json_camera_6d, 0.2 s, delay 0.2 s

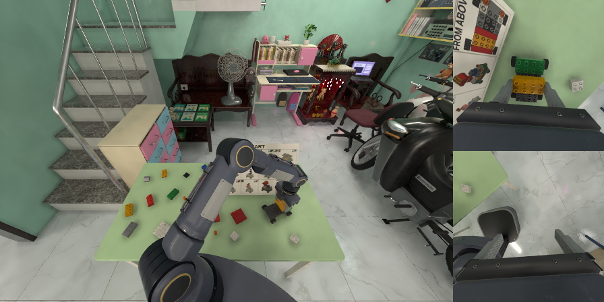R 503 383 305, 0 73 68, 87 34 -36, 110. L 277 262 758, 0 74 68, 38 63 -68, 63. Base. Camera 1505, 0 -74 -68
{"right": {"position": [0.503, 0.383, 0.305], "rotation": [0.498, -0.589, 0.636, 0.867, 0.340, -0.363], "gripper": 0.110}, "left": {"position": [0.277, 0.262, 0.758], "rotation": [0.925, -0.258, 0.279, 0.380, 0.627, -0.680], "gripper": 0.063}, "base": [0.000, 0.000, 0.000]}

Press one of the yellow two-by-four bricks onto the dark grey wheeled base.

{"right": {"position": [0.503, 0.383, 0.305], "rotation": [0.498, -0.589, 0.637, 0.867, 0.341, -0.363], "gripper": 0.110}, "left": {"position": [0.277, 0.272, 0.765], "rotation": [0.924, -0.259, 0.281, 0.382, 0.627, -0.679], "gripper": 0.052}, "base": [0.000, 0.000, 0.001]}
